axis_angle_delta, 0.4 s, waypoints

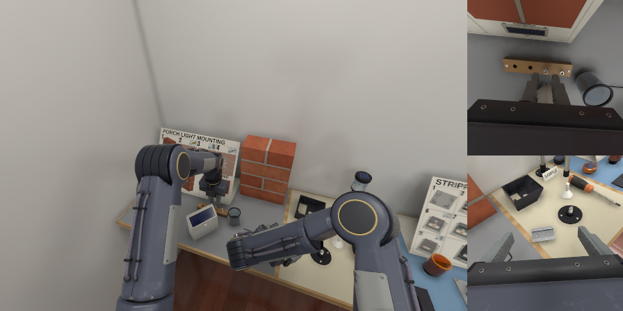R 470 -13 103, 67 -52 -53, -63 -78 -2, 110. L 573 297 74, 0 0 -100, 0 -100 0, 22. Base. Camera 56 30 747, 76 27 -59, 33 -94 0

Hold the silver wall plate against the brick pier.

right position: 0.0 1.2 -0.6; rotation: -0.24 0.18 0.95 4.5
left position: 0.0 0.0 0.0
base: 0.0 0.0 0.0
